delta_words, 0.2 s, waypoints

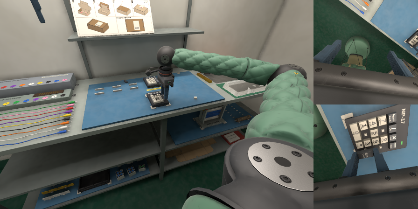R 43 394 615, 0 100 0, -31 0 95, 36. L -352 26 376, 0 100 0, 77 0 64, 110. Base. Camera 461, 0 60 80, 100 0 0

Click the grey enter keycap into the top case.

R down 1 tipaway 0 close 5 L right 0 B500500500
